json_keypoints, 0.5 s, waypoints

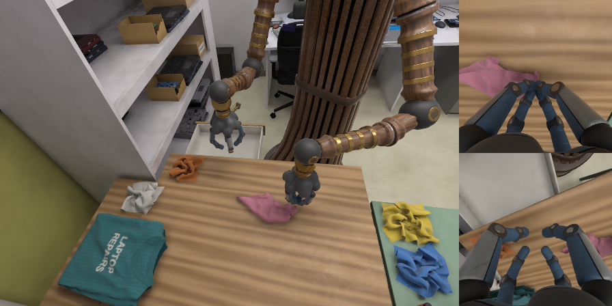R 585 -66 937, 0 0 -100, 50 87 0, 44, tips 0 -32 179, 32 0 179, 0 32 179, -32 0 179. L 560 305 863, 0 0 -100, -99 17 0, 3, tips 0 10 181, 12 -1 182, 0 -12 181, -12 -1 182. Base. Camera 1010 542 1699, -38 -55 -74, -74 66 -11
{"right": {"points": [585.7, -65.9, 1056.8, 569.4, -93.6, 936.8, 601.5, -37.8, 936.9], "thumb": [0.0, -32.2, 178.9], "index": [31.8, 0.4, 178.6], "middle": [-0.3, 31.8, 178.5], "ring": [-32.4, -0.1, 178.9]}, "left": {"points": [559.1, 305.4, 983.1, 548.5, 307.0, 863.0, 570.7, 303.1, 863.1], "thumb": [0.0, 10.3, 180.9], "index": [11.7, -1.1, 181.6], "middle": [-0.5, -11.8, 181.2], "ring": [-12.2, -0.6, 181.5]}, "base": [0.0, 0.0, 0.000]}

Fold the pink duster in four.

{"right": {"points": [585.8, -66.0, 1056.8, 569.5, -93.7, 936.8, 601.6, -37.8, 936.8], "thumb": [0.0, -31.9, 178.8], "index": [31.9, 0.4, 178.6], "middle": [-0.3, 32.2, 178.7], "ring": [-32.5, -0.1, 178.8]}, "left": {"points": [564.5, 304.6, 969.4, 554.2, 306.6, 849.5, 573.8, 302.9, 849.4], "thumb": [0.0, 12.4, 178.4], "index": [11.7, -0.6, 178.0], "middle": [0.1, -12.0, 177.6], "ring": [-11.5, -0.2, 178.0]}, "base": [0.1, 0.1, 0.000]}
